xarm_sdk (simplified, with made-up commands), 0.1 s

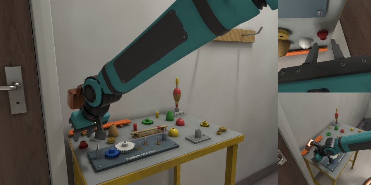R 484 522 42, 42 48 -77, -75 67 0, 36. Camera -78 287 289, 98 7 -17, 6 -100 -2
arm.set_servo_cartesian([484.4, 521.6, 41.6, 179.7, 39.4, -131.9])
arm.set_gripper_position(281)

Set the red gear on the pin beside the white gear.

arm.set_servo_cartesian([484.3, 521.5, 24.9, 179.7, 39.4, -132.0])
